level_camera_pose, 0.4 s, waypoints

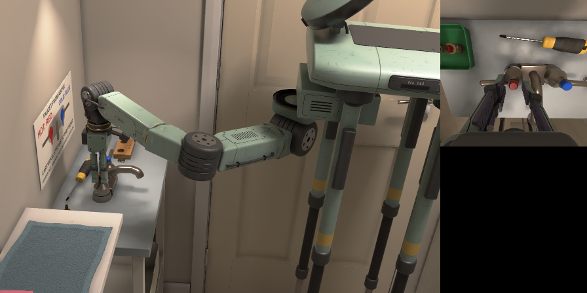R -288 868 1347, 0 100 0, 1 0 100, 32. Camera 954, 3 49 87, 100 -6 0
R428717587500600500501500600032

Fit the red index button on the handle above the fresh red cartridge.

R433702589500600500502500600072
